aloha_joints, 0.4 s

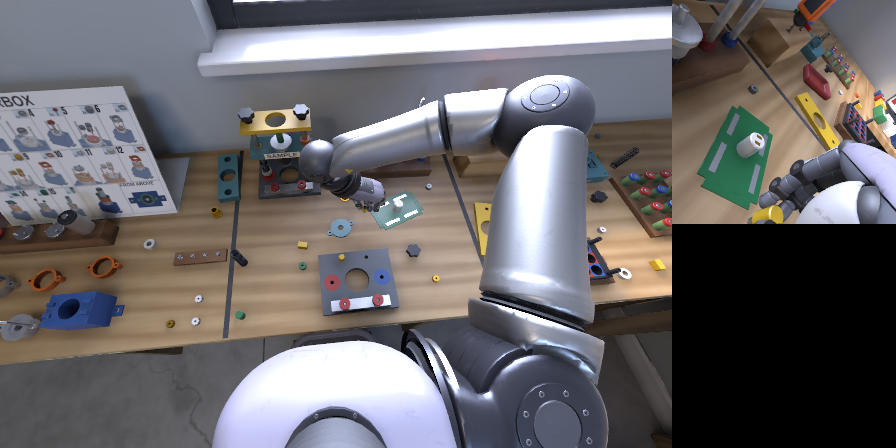R joints 109 25 57 110 92 98 -10, 420 -106 92, 0 0 -100, -2 -100 0, 7, tips 13 28 104, 20 47 105, 5 49 105, -8 34 51. Torso joints 812. Base. Head -6 63. Camera 114 -7 615, 45 -5 -89, -10 -99 0
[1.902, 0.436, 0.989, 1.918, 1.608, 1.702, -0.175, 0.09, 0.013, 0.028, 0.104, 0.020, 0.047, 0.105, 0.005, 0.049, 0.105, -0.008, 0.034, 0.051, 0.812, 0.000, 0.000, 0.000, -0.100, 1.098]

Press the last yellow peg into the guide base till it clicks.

[1.850, 0.486, 1.020, 1.986, 1.931, 1.682, 0.429, 0.00, 0.014, 0.034, 0.103, 0.019, 0.043, 0.105, 0.005, 0.048, 0.105, -0.008, 0.034, 0.051, 0.812, 0.000, 0.000, 0.000, -0.099, 1.096]
